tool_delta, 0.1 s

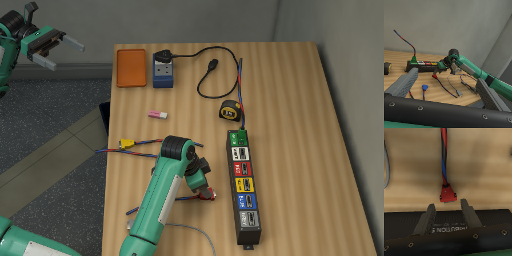R 70 1375 988, 38 92 11, -27 0 96, 47. L -327 1105 1236, 84 7 -54, -52 -16 -84, 110. Camera 1429, 2 75 66, 100 -2 0

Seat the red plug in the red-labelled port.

R508502517501499502500 L500500500500500500500
